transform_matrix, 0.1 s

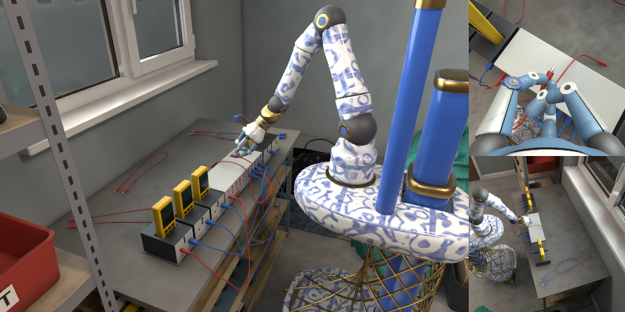R 489 4 912, 55 39 -74, 15 -92 -37, 10, tips 0 -7 142, -18 -10 95, -2 11 145. Base. Camera -43 1001 1501, 42 -78 -47, -89 -46 -4
matrix: 0.824 0.153 0.546 0.489 -0.086 -0.918 0.387 0.004 0.560 -0.366 -0.743 0.912; gripper: 0.010; thumb: 0.000 -0.007 0.142; index: -0.018 -0.010 0.095; middle: -0.002 0.011 0.145
base: 0.000 0.000 0.000

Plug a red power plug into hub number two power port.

matrix: 0.824 0.153 0.546 0.489 -0.086 -0.918 0.386 0.004 0.560 -0.365 -0.744 0.912; gripper: 0.007; thumb: 0.000 0.006 0.133; middle: 0.003 -0.008 0.137
base: 0.007 -0.036 0.000
